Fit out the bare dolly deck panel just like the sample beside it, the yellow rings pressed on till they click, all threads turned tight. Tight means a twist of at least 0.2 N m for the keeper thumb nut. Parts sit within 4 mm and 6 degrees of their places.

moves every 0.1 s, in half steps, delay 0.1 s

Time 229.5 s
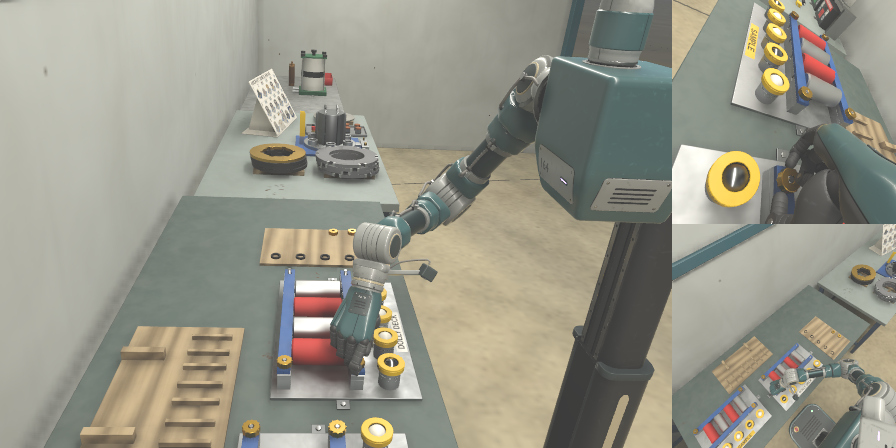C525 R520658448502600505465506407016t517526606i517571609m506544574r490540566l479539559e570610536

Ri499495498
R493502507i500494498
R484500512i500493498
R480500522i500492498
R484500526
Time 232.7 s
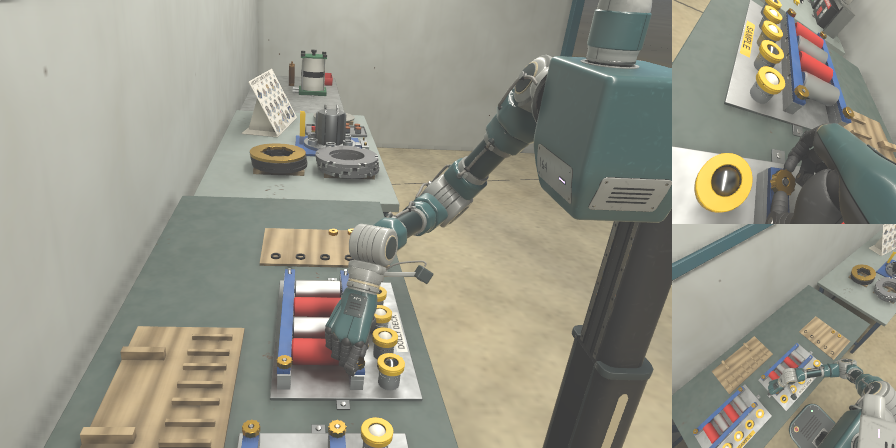C525 R519658446503600505461506408011t517527606i518564608m507544574r490540566l479539559e570611534

R503498497500530500500t504530483i506474481m500500497l501500497
R503498497501530501500m500500497r500500497
R503500497501530501500t505530481i505472479m500500497r500500497l501501497
R502500496500530500500m500500497r500500497
R502500496500530500500i506471479m500500497r500500497l500500498
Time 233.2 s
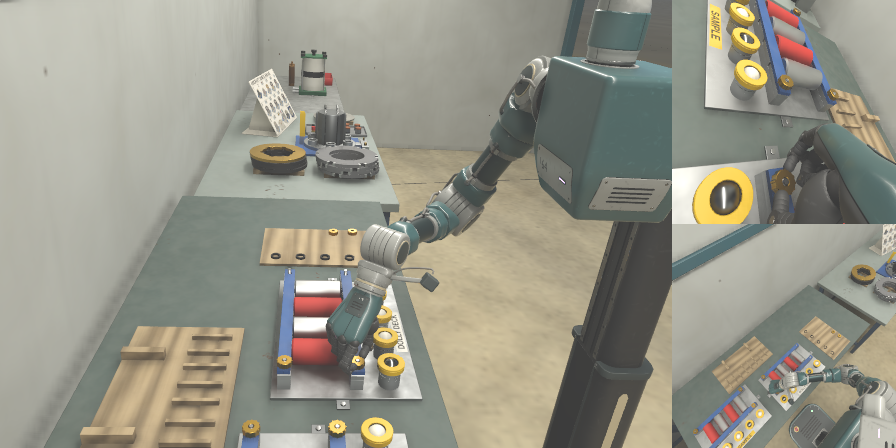C525 R519658447503600505439506421010t516529607i518565608m507544569r490540561l480540555e577615530

R502500496500530500500m500500497r500500497l500500498
R502500496500530500500
R502500496500530500500m500500497r500501498l500501498
R502500496500530503500
R502500496501530501500
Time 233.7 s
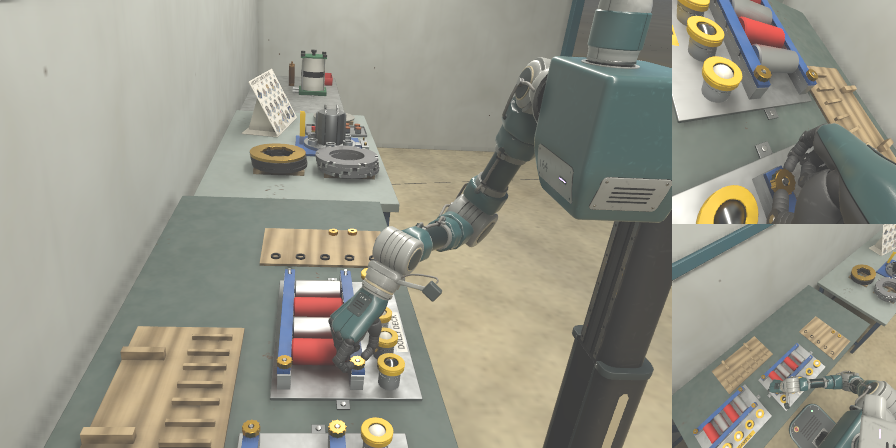C525 R519658447505600504420506440010t517529607i518565608m507544565r491541558l479540552e584619524

R502500496500530500500t505529481m500501498r499501499l500501499
R502500496500530500500
R502500496500530500500
R500500494501530501500r500502499
R502500496501530501500
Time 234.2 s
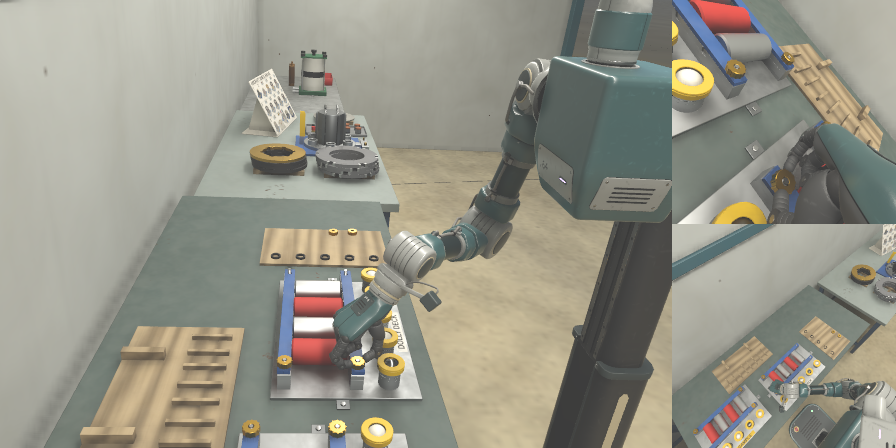C525 R519658447505600503406506466010t515530607i518565608m507545562r490542556l478541551e590622517

R500500497500530500500e506504480
R500500497500530500500e492500491
R500500497500530500500e486500494
R500500497500524500500e489500494
R501500499501516501500
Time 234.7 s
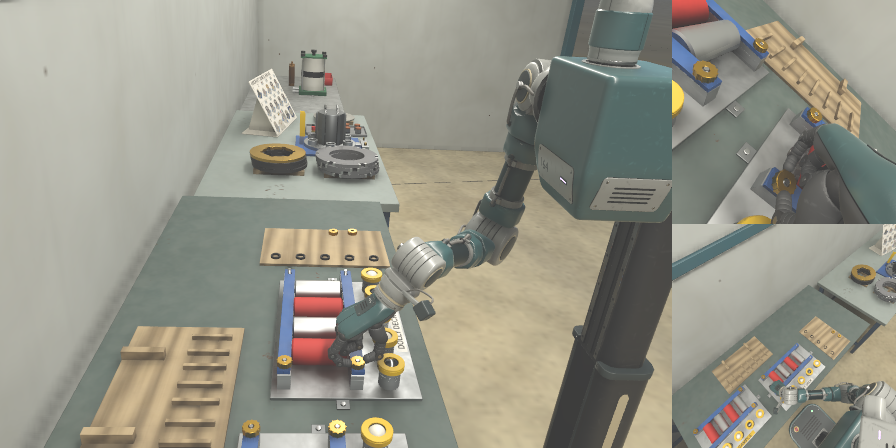C525 R519658446505600501401505489010t513530607i518565608m507545562r490543556l478541551e590623513

R500500500503512500500e493500496
R500500500501512499500
R500500500500512500500t510529480
R500500500500512500500
R500500500500512500500
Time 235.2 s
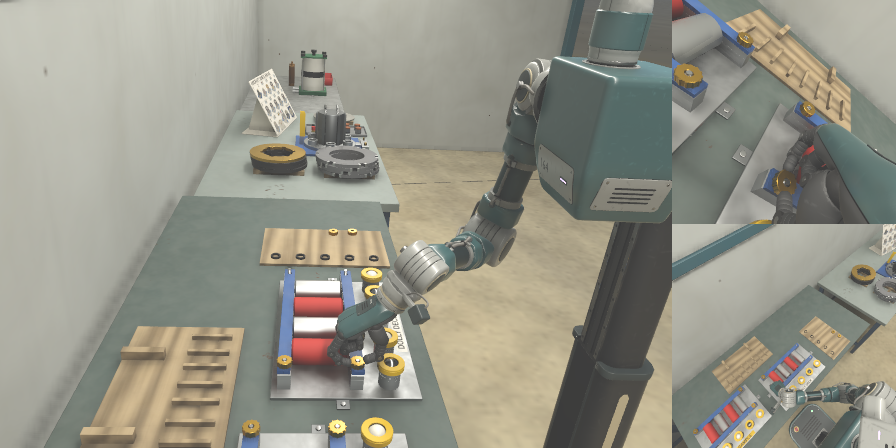C525 R519658446505600501400505499010t513530607i519565609m507545562r490543556l478541551e590623512

R501500499500512500500
R501500499500498500500
hold
hold
Rt511529480
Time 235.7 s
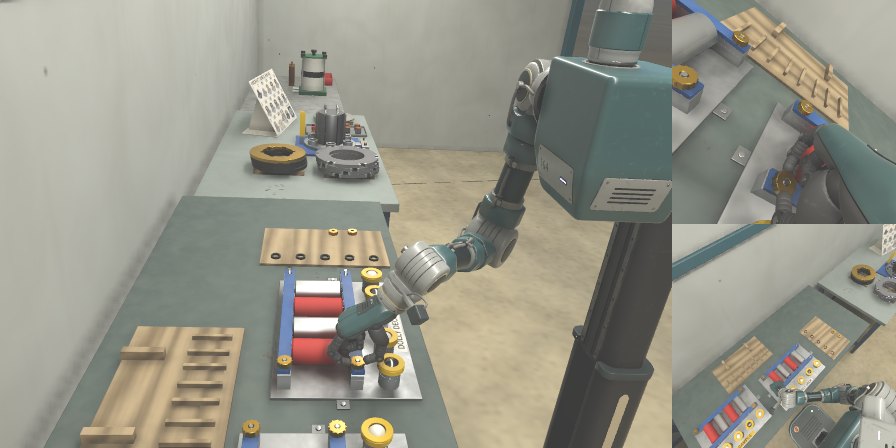C525 R519658446505600501400505500010t513530607i519565609m507545562r490543556l478541551e590623512

hold
Rt509524486i504476485
Rt503509496i501491496
R501498499t500499500i500501500
R501496499
R501492499t500498500i500502500
R502478496t500497500i500503500
R501462501t500494500i499506500m500499502r500499501l500499501e486498502
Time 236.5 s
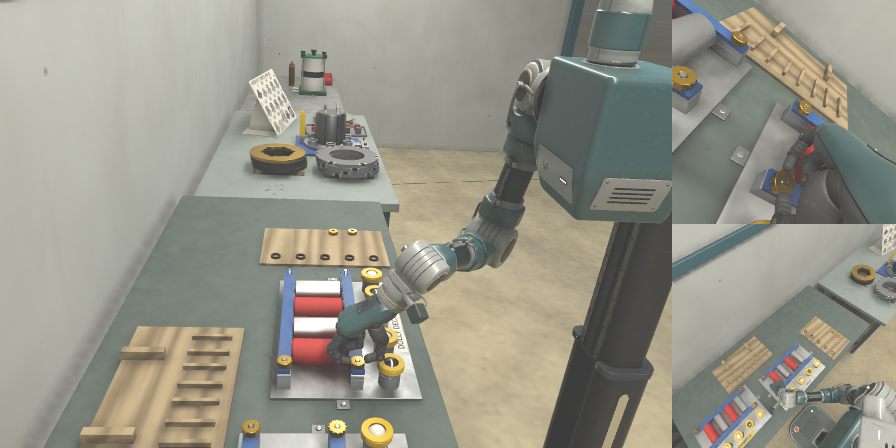C525 R519657447505600501400505501013t513528607i519567609m507545562r490543556l478541551e590623511

R500446530500502500500t501494500i498505499m500499506r500499502l501498503e479492528
R497442564500504500500t502496499m500499508r500498506l500498505e486488549
R496454589501508501500t503499499m500499507r500499504e502488561
R497472602501512501500m500500506r500497504e516486567
R497486605501516499500r500498503l501500502e525482570
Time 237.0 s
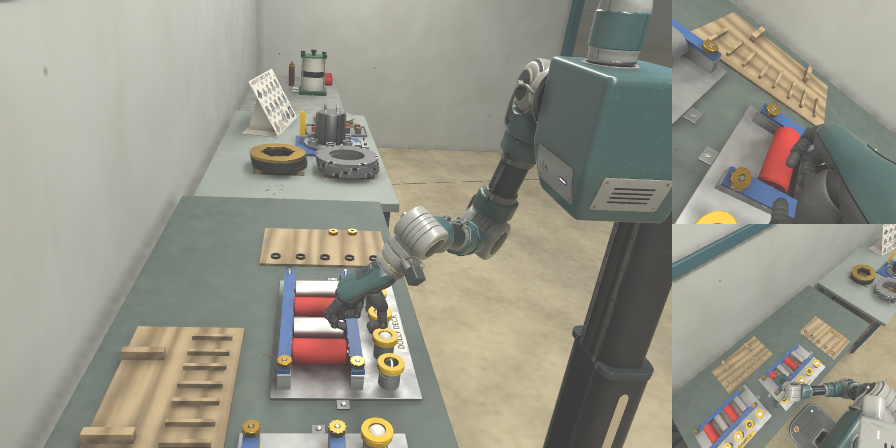C525 R518643464504600501400504506021t516522606i517572608m507543572r490541561l478539556e589620524

R495492606500518500500r500499503e528478567
R494496607501518501500l501500502e530476567
R494498607501518501500r500500502l500500502e532472566
R495500606501520501500r500501502e532468563
R495500606501520501500
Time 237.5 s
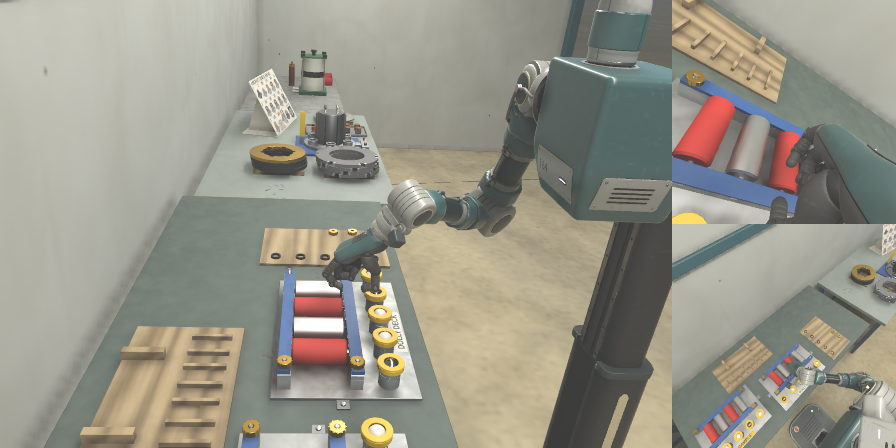C525 R516642493504600500403504523021t516522606i517572608m507544574r490540565l479539559e597613542

R495498606501518501500l500500501
R495498606501518501500
R495500606503518500500
R495500606503520500500
R494498607501520501500e525458545
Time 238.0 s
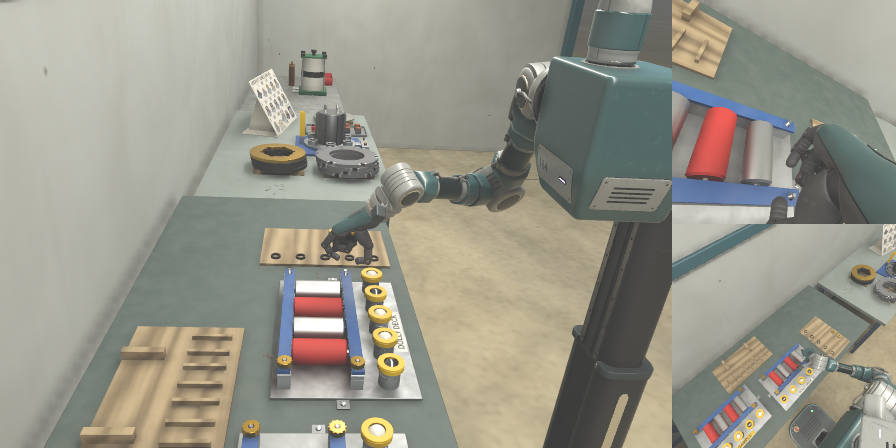C525 R514642519503600501407503537021t516522606i517572608m507544574r490540566l478539560e606604555

R494498607501518501500
R494498607501518501500
R495498606501518501500
R495498606501520501500
R494500605501520501500
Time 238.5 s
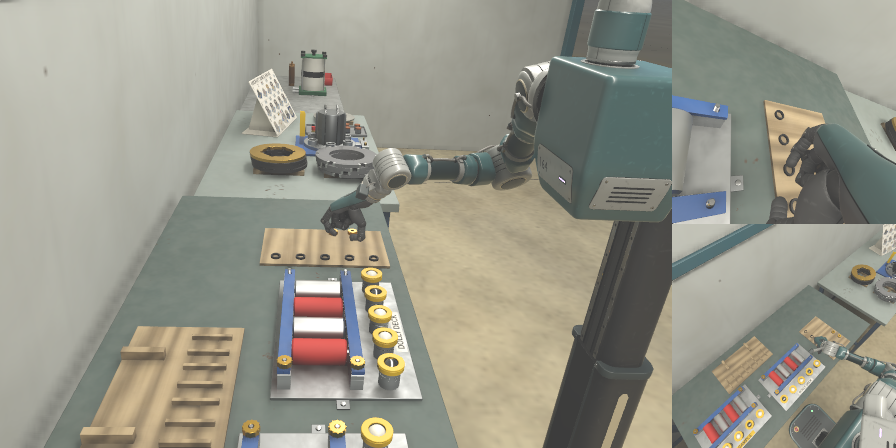C525 R512642548502600500415502553021t516522606i517572608m507544574r490540566l478539560e611595563

R494498605503518500500e505474520
R495498606503518500500e501474521
R494500607501518501500e497480517
R495506606501520501500e493488510
R494512605503518500500e487492507
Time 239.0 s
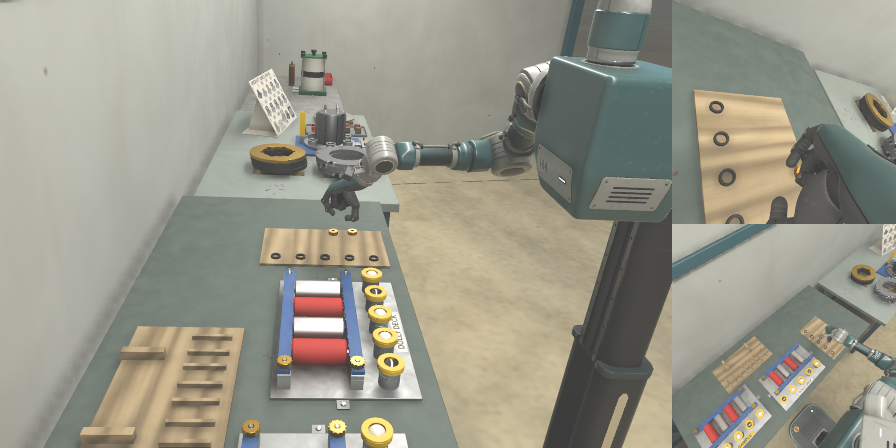C525 R510642577502600501425501566021t516522606i517572608m507544574r490540566l478539560e611590568

R495524600503516500500e480496505
R496542589501514501500e477506499
R498558574501510501500e475514494
R499560542e479518489
R501550516
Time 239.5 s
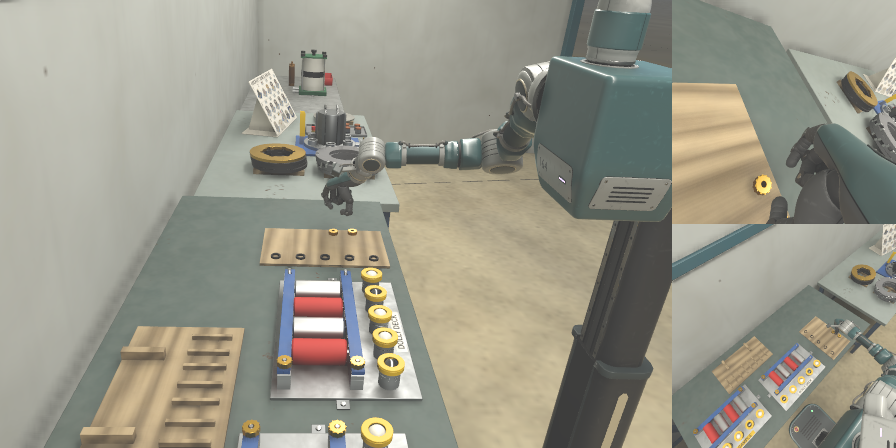C525 R509652602502600501434500575021t516522606i517572608m507544574r490540566l478539560e605591567

R503528500
hold
hold
hold
hold
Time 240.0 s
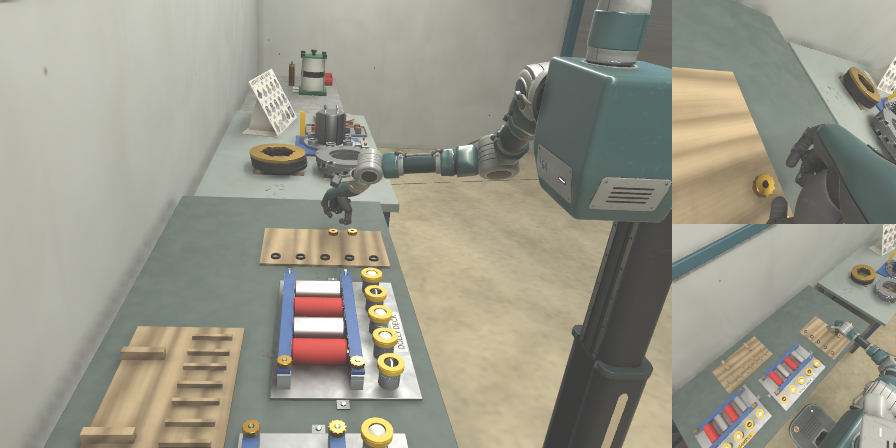C525 R509658603502600502434500575021t516522606i517572608m507544574r490540566l478539560e605593566

hold
R502498496
hold
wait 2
R499512499
R494526497
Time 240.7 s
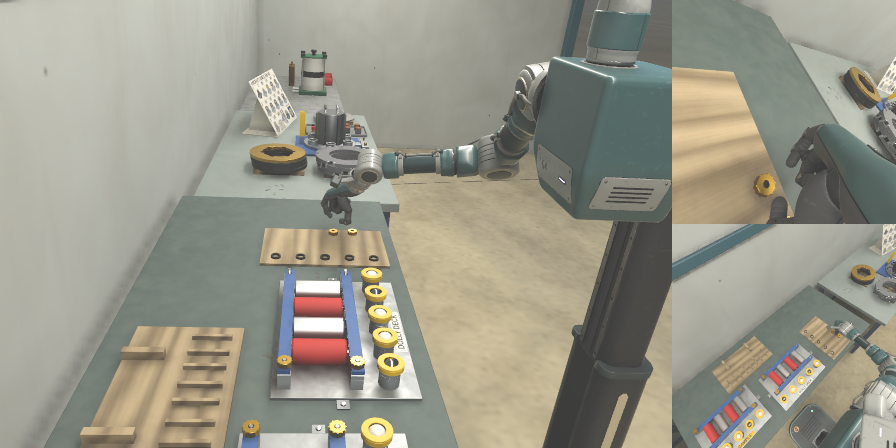C525 R508659602502600502434500575021t516522606i517572608m507544574r490540566l478539560e604593566

R496536496
R497536497t501503500i500497500
R500530497t501505500i500495500
R503520497i501495500
Ri501495500
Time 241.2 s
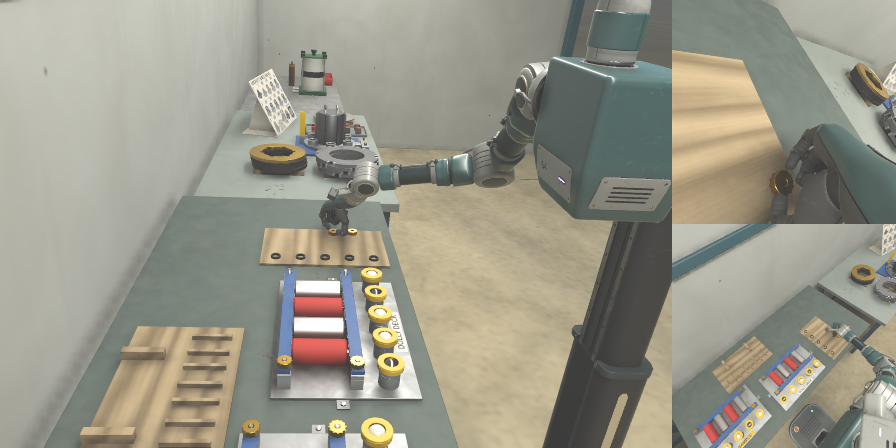C525 R508667602502600502434500575014t517526606i517567608m507544574r490540566l478539560e601597563

Ri500496500
R501498499t500501500i500497500
Rt500499500i500498499
Rt500503498i501495497m500500498r500500498l501500498
Rt500507497i501492496m500500497r500500497
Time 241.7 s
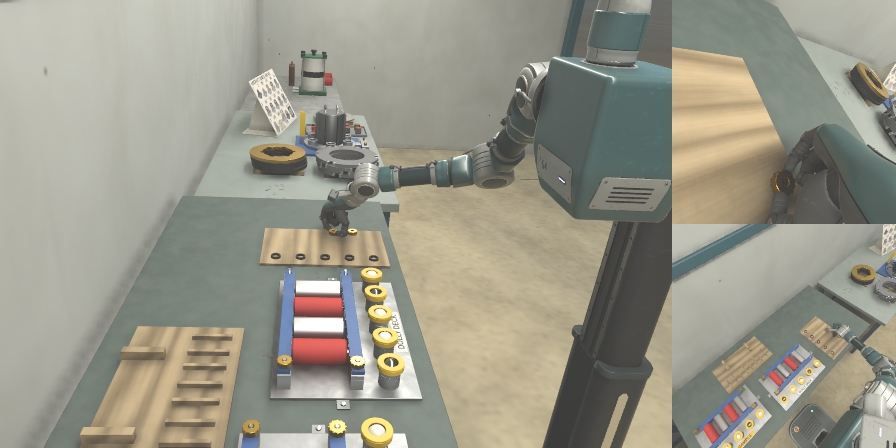C525 R508667602502600502434500575012t517527606i518564607m507544573r490540566l479539559e601597562

R503494497t500508497m500500497l501500497
R503476497t501509497i502490496m500500497r500500497
R502454496m500500497r500500497l501500497
R498428486500496500500m500500497r500500497
R492412469500492500500m500500497r500500497l500500498
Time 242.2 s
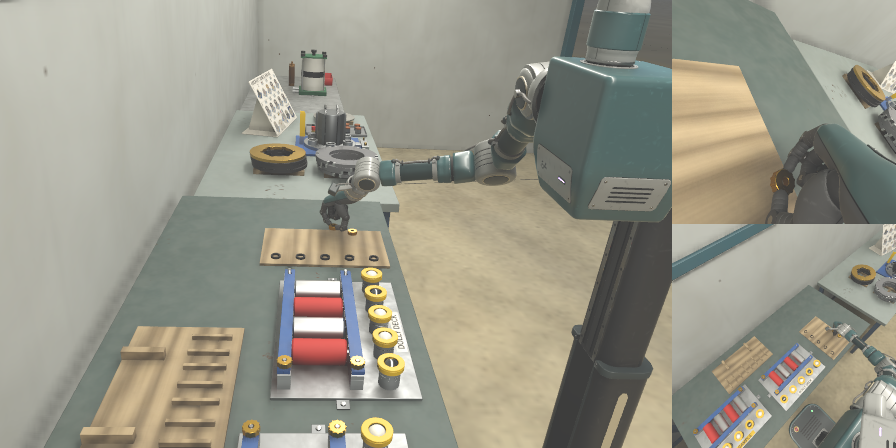C525 R507656600501600502433500574011t518528606i518564608m507544568r491540561l480539555e604594565

R485414446500488500500m500500497r500500497l500500498e506468524
R477430426500484500500
R472450411500482500500m500500497r499501498l500501498
R469468403499482499500
R468482399499482499500
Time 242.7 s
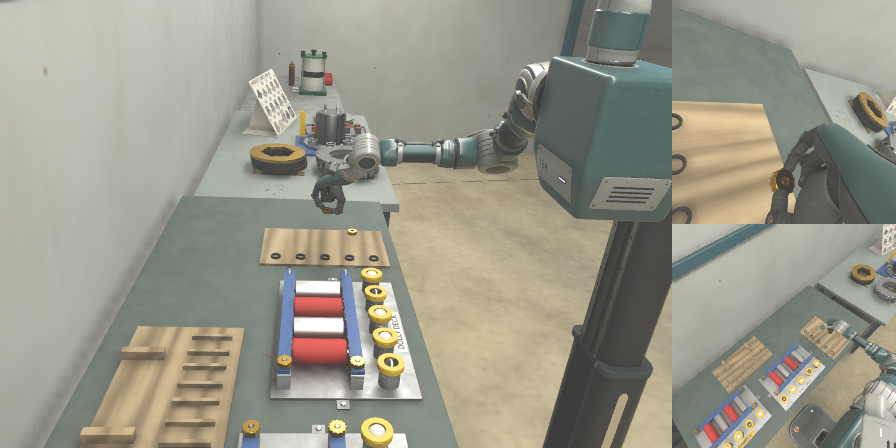C525 R501643582501600502424500565011t518528606i518564608m507544564r490541558l479540552e602591568

R466490397500480500500m500501499r500501499l500501499
R468496396499480501500
R469498397499482501500
R468500396500482500500r500501499l500501499
R468502396500482500500
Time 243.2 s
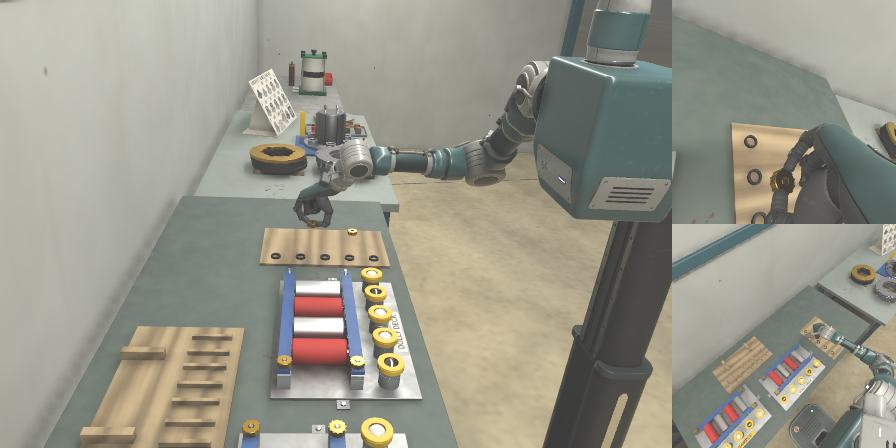C525 R491642552501600502413500549011t518528606i518564608m507545563r490542556l478541551e593598561

R468506396499482501500e457524469
R469512397499482501500
R470522404500484500500
R474536414500486500500
R483542441
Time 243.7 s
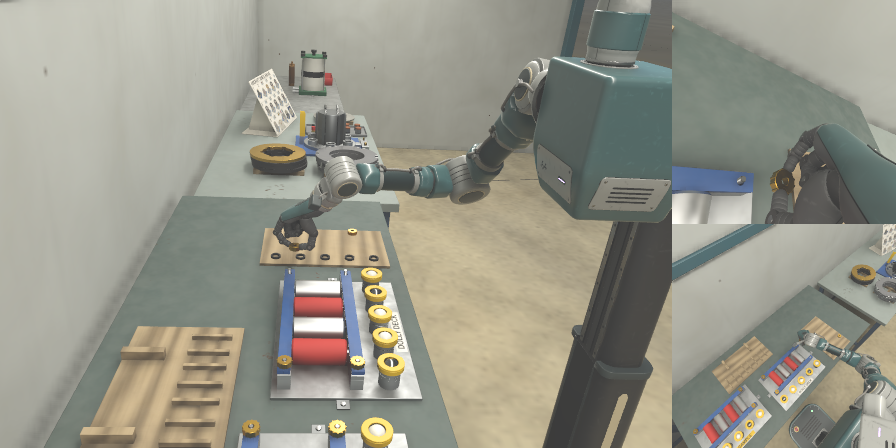C525 R483649527501600502407500536011t518528606i518564608m507545563r490542556l478542551e582605550

R494538473
R500522492
R503508497
hold
hold
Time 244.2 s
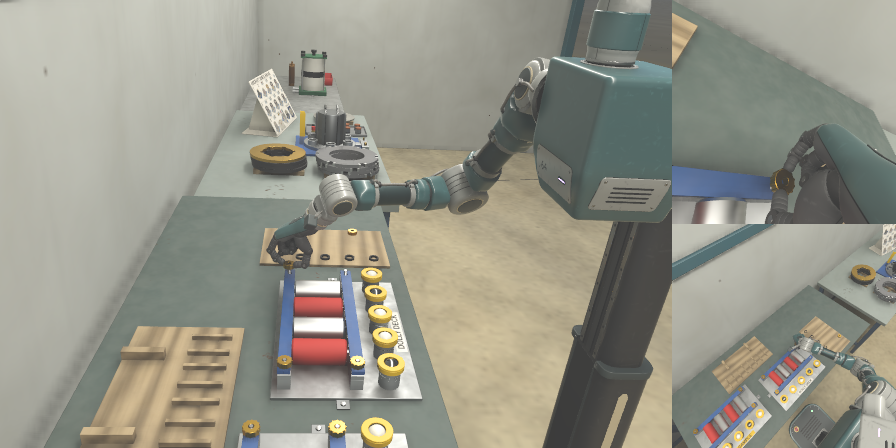C525 R482653526501600502407500536011t518528606i518564608m507545563r490542556l478542551e582608547

R503502500
R504506502501500499500
R504508502
R501510499
R501510499
R503508497
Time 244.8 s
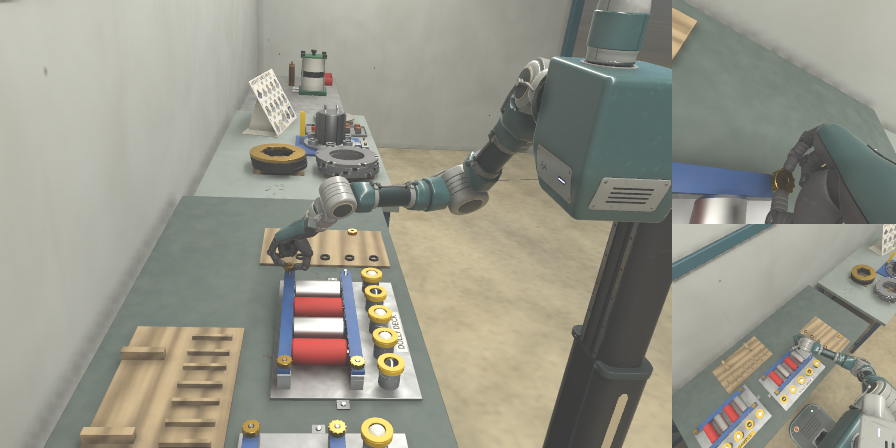C525 R482656526502600502407501536011t518528606i518564608m507545563r490542556l478542551e582608547

R503504497
hold
hold
R500500497499500496500t500504498i501495498
R502500496496500493500t500499500i500499500
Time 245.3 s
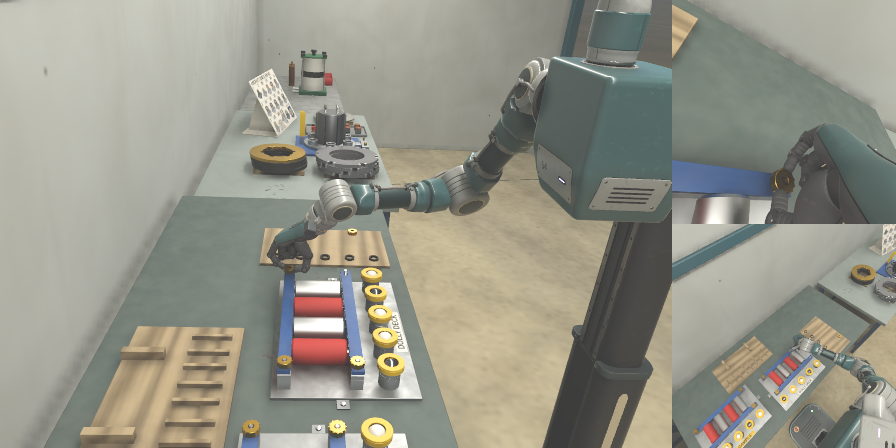C525 R482656526503600502407502536011t518529606i518564608m507545563r490542556l478542551e581608546

R511500495i500501500
R523498498t500498500i500502500
R534498507t500498500i500501500
R533500515i500498499
R496504523
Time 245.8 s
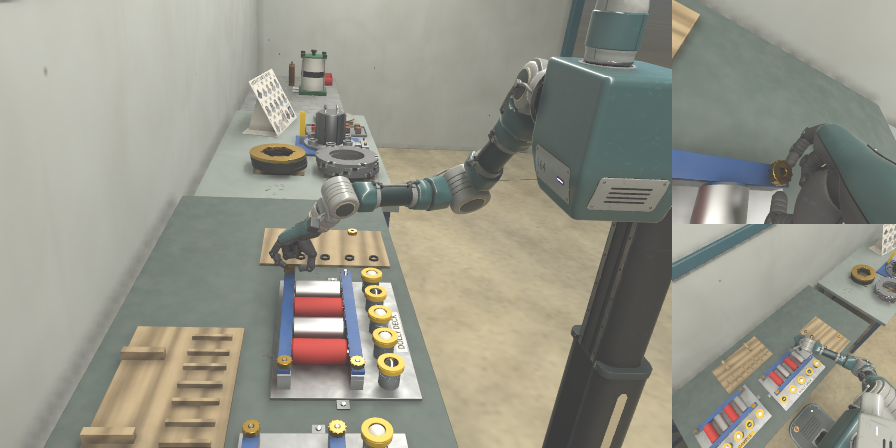C525 R487656528505600500407504536017t518526606i517571609m507545563r490542556l478542551e585607549

R454502521i501493498
R456500503i500498499m500499502r500499502l500499501
R486500480m500499506r500499504l500499503
R498498466t502502500i499501500
R493498460t505502500m500500504r500500503
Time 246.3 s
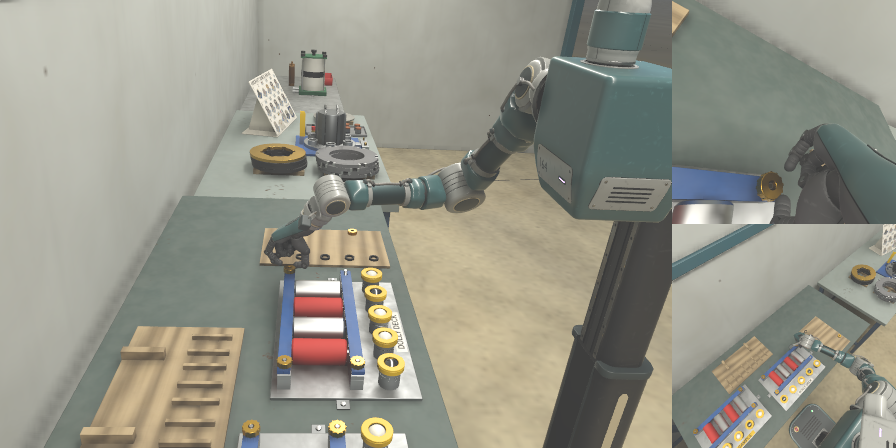C525 R481657529505600501407505537015t512525606i517567607m507544568r490541559l478541553e580607546

R480500461t507502500l500500502
R476502468t509503498i500501500r500500502
R508498476t506504497e506500500
R553498478t501502499m500500501r500499501
R550496494500500500500t498500500m500500503r500500502l501500502
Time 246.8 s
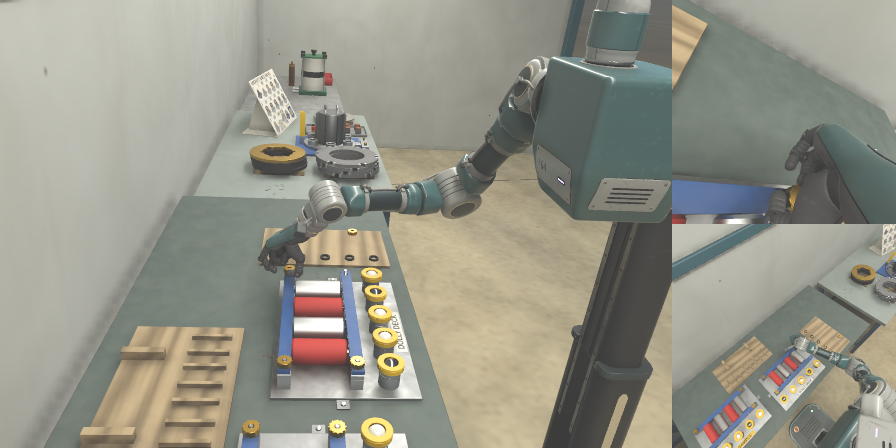C525 R484657520505600500407504536013t520527606i517568608m507544570r490541562l478541555e580609544

R518496516t497499501m500500504r500500502
R502500528i500499500r500500502
R509500538i499499500r500500502l500500501
R524498540l500499501
R530500541r500500501
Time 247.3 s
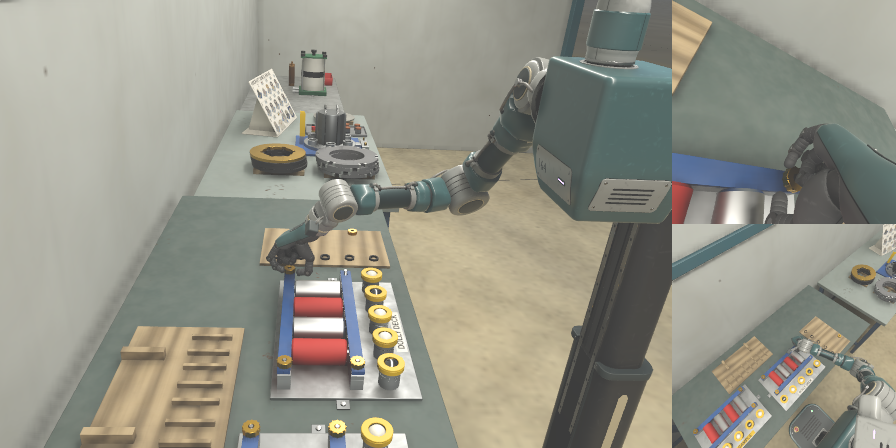C525 R486656527505600501407504536017t518526606i517573609m507544573r490541565l478540558e584607548

R496504528i499492498
R450502520i500494498l500499501
R453500497i500499500
R485500478i500501500m500500501
R502498468r500500501l501500501
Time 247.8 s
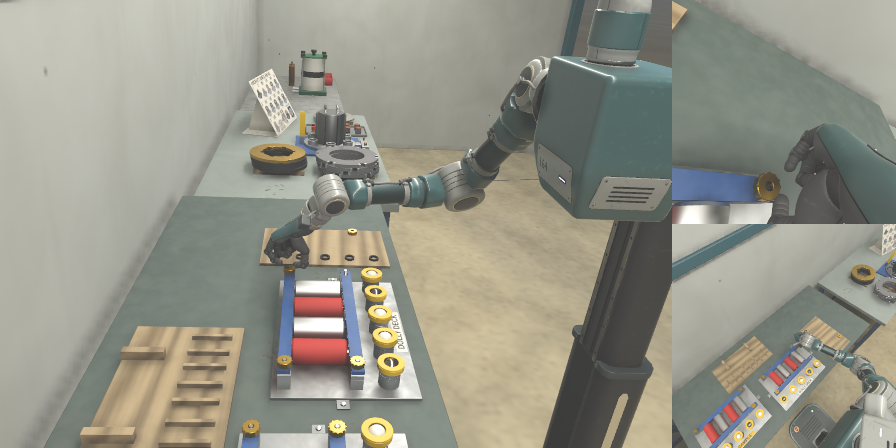C525 R480657530505600501407505537014t513526606i517567608m507544573r490541565l478539559e580607547

R496500460t505501500
R480500461t507500500
R474502467t510502499
R507498472t508504498
R550500475t503503498
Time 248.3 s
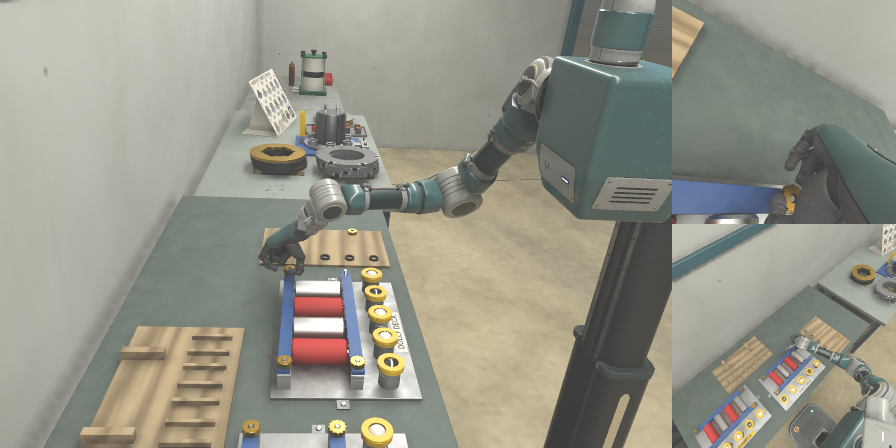C525 R479657521505600500407504536014t520526606i517567608m507544574r490541566l479539559e577609543

R550498494t498500500
R519496518
R503498530t497499501
R509500538
R523498542e519484529
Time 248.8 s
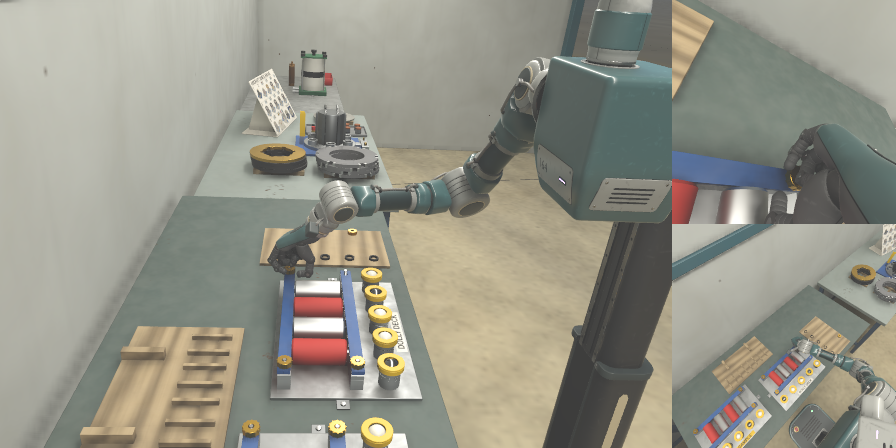C525 R484657522504600499406504534014t518527607i519568608m507544574r490541566l479539559e582608546

R528498545i498500500e519484529
R497504541i498493498
R455504523i500492498
R453500497i500498500
R484500474
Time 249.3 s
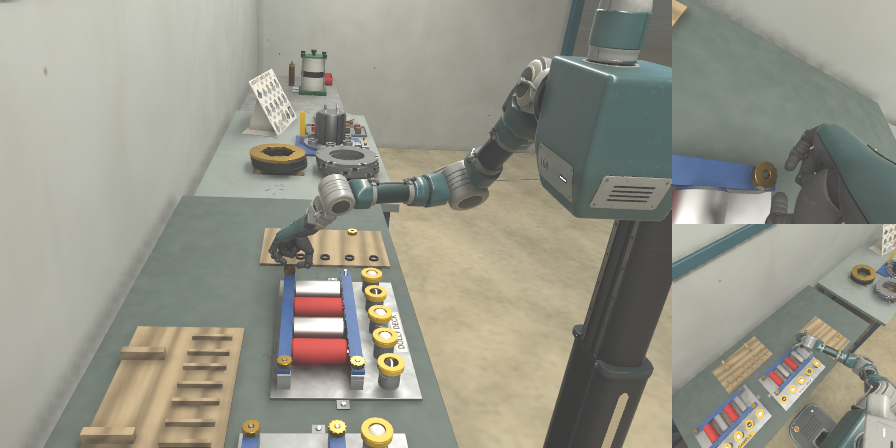C525 R481657531505600500407505536014t516526607i517566608m507544574r490541566l479539559e580606548

R501498466i500501500
R497500462t505501500
R481500463t508501500
R474502469t509502499
R506498475t506504498
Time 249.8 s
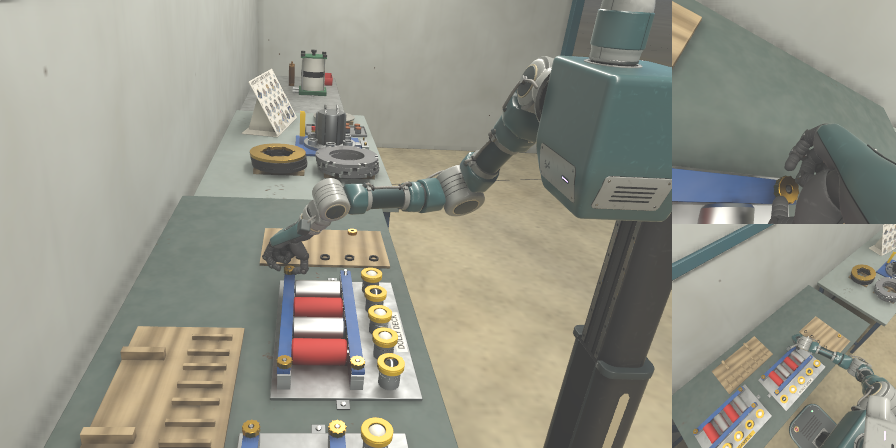C525 R478657523505600500407504536015t519526607i517567608m507544574r490541566l479539559e576608543

R552498476t501502499
R551496496t498500500
R519496518
R502500528
R509500538
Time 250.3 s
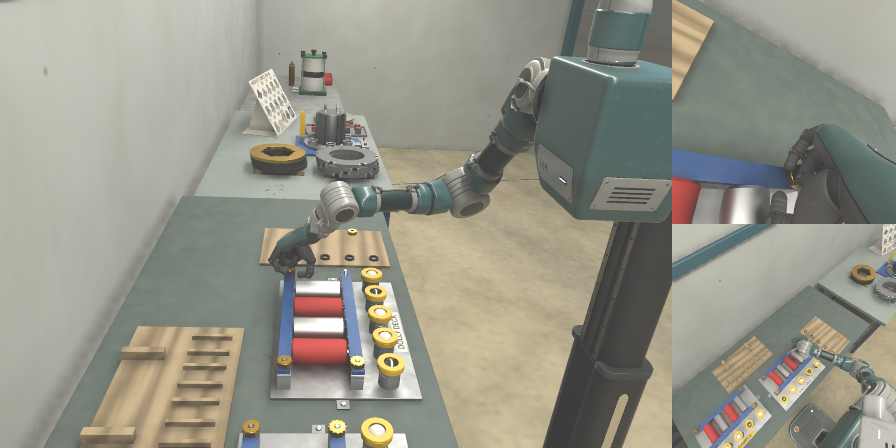C525 R484657521504600500406504535014t518527607i519567608m507544574r490541566l479539559e582608545

R523500542
R534500542
R533504521i499493498
Ri500492498
Ri500498500
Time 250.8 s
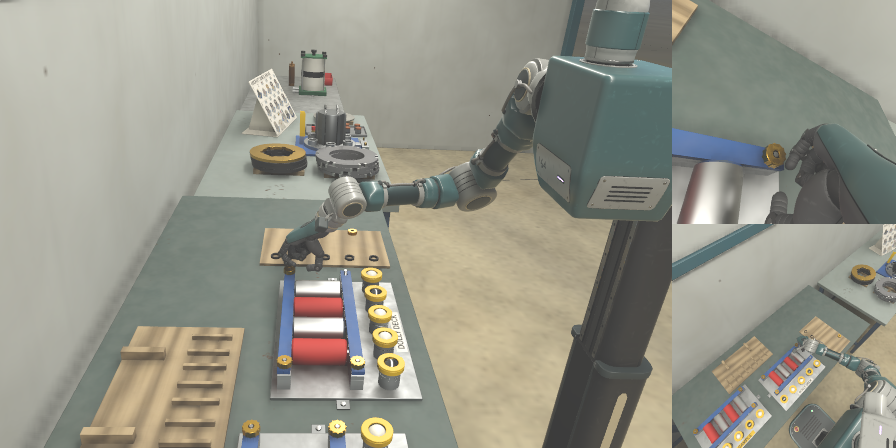C525 R490657529505600500407504536014t518526607i517566607m507544574r490541566l479539559e587607550

hold
Ri500501500
Ri500502500
R483498505
R447500517
